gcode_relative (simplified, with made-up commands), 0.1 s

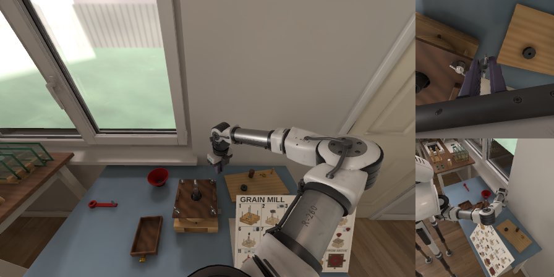R 729 48 181, 1 -1 -100, 74 -68 1, 14. Base. Camera 255 16 724, 79 15 -60, 18 -98 0

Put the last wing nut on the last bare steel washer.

G91 G1 X-6.7 Y15.8 Z3.9 A-0.1 B-0.2 C4.0 S0.2
